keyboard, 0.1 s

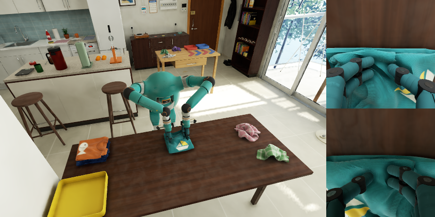R 6 929 904, 9 98 -20, -20 21 96, 22, tips 0 -21 145, 12 19 147, -12 19 146. L 135 929 937, 0 98 -21, 20 -20 -96, 22, tips 0 20 145, 12 -19 146, -12 -19 146. Base. Camera 959, -3 58 82, 100 5 0

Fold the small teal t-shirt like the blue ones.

R> w1 L> f2 w2 x1
